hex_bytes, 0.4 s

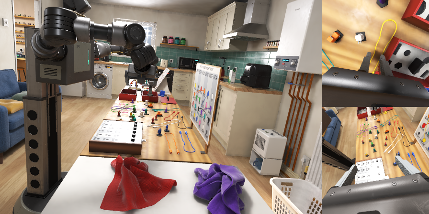R -77 138 994, -6 62 79, 100 0 8, 110. L -59 337 1820, 0 100 1, -18 -1 98, 26. Base. Camera 1215, 2 23 97, 100 -10 0

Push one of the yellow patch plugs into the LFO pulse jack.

8008008008008008000007FC80088F8118157FED67800800800
